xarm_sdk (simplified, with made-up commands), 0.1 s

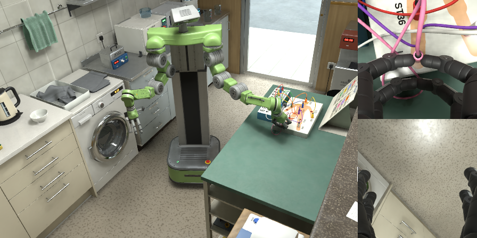R 396 -342 818, -2 3 -100, 87 48 0, 126, tips 18 -74 147, 18 74 147, -18 74 147, -18 -74 147. L 435 633 850, -37 32 -87, 65 76 1, 6, tips 18 11 131, 18 -11 131, -18 -6 130, -18 6 130. Base. Camera 2125 267 2111, -81 -14 -57, -11 99 -9
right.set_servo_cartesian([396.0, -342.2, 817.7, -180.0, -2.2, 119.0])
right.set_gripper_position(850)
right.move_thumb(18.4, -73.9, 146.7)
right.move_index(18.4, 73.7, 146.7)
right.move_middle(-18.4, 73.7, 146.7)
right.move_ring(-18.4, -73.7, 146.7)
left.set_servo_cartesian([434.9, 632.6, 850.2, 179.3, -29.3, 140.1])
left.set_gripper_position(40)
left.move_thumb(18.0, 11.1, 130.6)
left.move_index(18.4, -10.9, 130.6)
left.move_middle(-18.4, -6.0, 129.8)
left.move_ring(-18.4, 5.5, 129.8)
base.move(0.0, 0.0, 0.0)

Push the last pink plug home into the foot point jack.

right.set_servo_cartesian([396.2, -341.9, 817.7, -179.9, -2.1, 119.0])
right.move_thumb(18.4, -73.8, 146.7)
right.move_index(18.4, 73.6, 146.7)
right.move_middle(-18.4, 73.6, 146.7)
right.move_ring(-18.4, -73.6, 146.7)
left.set_servo_cartesian([435.0, 632.8, 844.1, 179.6, -27.5, 140.0])
left.set_gripper_position(0)
left.move_thumb(18.0, -1.9, 122.6)
left.move_index(18.4, 9.1, 118.6)
left.move_middle(-18.4, 11.0, 117.8)
left.move_ring(-18.4, -12.5, 117.8)
